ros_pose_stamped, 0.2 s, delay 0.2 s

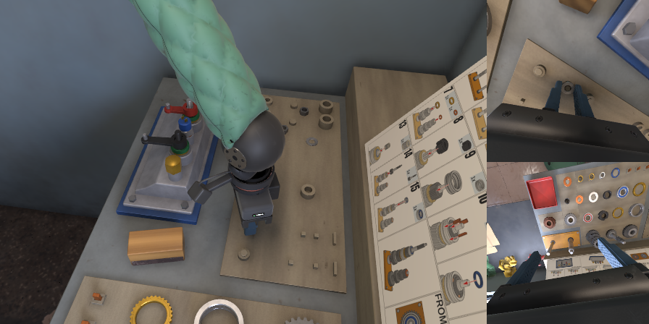R 633 -105 400, 0 0 -100, 0 100 0, 110. L 710 473 20, 0 0 -100, -26 96 0, 23. Base. Camera 710 112 601, -2 65 -76, 100 6 2
right_pose: {position: {x: 0.6332, y: -0.1054, z: 0.3999}, orientation: {x: 0.000, y: -1.000, z: 0.001, w: 0.001}}
right_gripper: {position: 0.1100}
left_pose: {position: {x: 0.7095, y: 0.4732, z: 0.0197}, orientation: {x: -0.133, y: 0.991, z: -0.001, w: 0.000}}
left_gripper: {position: 0.0235}
base: {forward: 0.0000, left: 0.0000, turn_left: 0.000}

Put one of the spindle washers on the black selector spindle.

right_pose: {position: {x: 0.6334, y: -0.1051, z: 0.3998}, orientation: {x: 0.000, y: -1.000, z: 0.001, w: 0.001}}
left_pose: {position: {x: 0.7054, y: 0.4771, z: 0.0384}, orientation: {x: -0.139, y: 0.990, z: -0.001, w: 0.000}}
left_gripper: {position: 0.0176}
